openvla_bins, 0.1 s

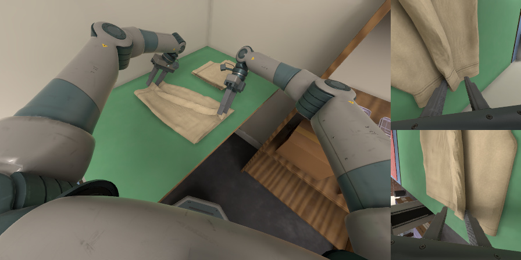R 131 -85 650, -36 90 26, 54 -3 84, 44. L -252 -269 781, -63 58 52, -58 10 -81, 44. Base. Head 14 54. Camera 520, 0 -58 -82

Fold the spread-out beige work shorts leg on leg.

128 128 128 135 133 126 93 128 128 128 131 132 123 93 128 128 128 128 128
